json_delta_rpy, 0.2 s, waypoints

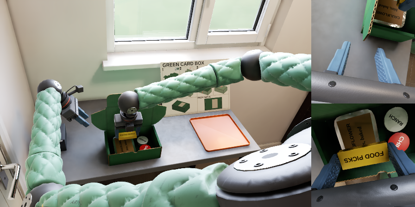R 765 87 121, 16 -5 -99, -28 -96 1, 79. L 887 230 158, -17 -55 -82, -96 27 2, 44. Base. Camera 60 447 926, 64 -45 -62, -51 -85 9

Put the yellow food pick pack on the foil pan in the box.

{"right": {"position": {"x": 6.4, "y": 10.0, "z": -7.2}, "rotation": {"roll": 0.3, "pitch": -0.3, "yaw": 0.6}, "grip": 0.70}, "left": {"position": {"x": 0.0, "y": -0.8, "z": 0.3}}, "base": {"forward": 0.0, "left": 0.1, "turn_left": 0.0}}
